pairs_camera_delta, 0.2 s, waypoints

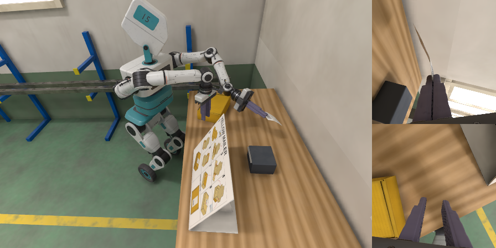R 112 -44 1093, 6 75 66, -66 53 -54, 30. L 414 -48 1009, 64 61 -47, 30 -76 -57, 0. Base. Camera 820, -7 -75 -65

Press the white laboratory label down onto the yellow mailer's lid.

R: position x=+0 y=+0 z=+0 rotation rx=+0.0 ry=+0.1 rz=-0.1 | L: position x=+0 y=-1 z=+1 grip=-1 | base forward=+0 left=+0 turn_left=+6.3
